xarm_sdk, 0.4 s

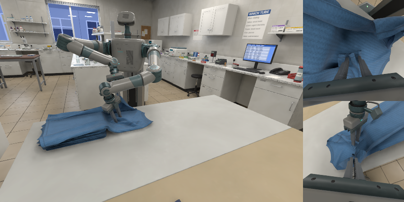R 461 51 153, 41 29 -87, 12 -96 -26, 6. L 600 101 26, -32 13 -94, -87 36 34, 36. Base. Camera 1466 484 555, -91 -15 -38, -18 98 4
right.set_servo_cartesian([460.9, 51.3, 153.1, -163.1, -25.1, -0.2])
right.set_gripper_position(39)
left.set_servo_cartesian([600.1, 101.0, 26.3, 160.1, -0.1, -112.3])
left.set_gripper_position(238)
base.move(0.0, 0.0, 0.0)

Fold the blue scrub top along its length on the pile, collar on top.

right.set_servo_cartesian([461.0, 51.2, 153.2, -163.1, -25.1, -0.2])
right.set_gripper_position(49)
left.set_servo_cartesian([611.5, 98.0, 51.7, 164.7, 0.1, -111.0])
base.move(-0.1, 0.2, 0.0)
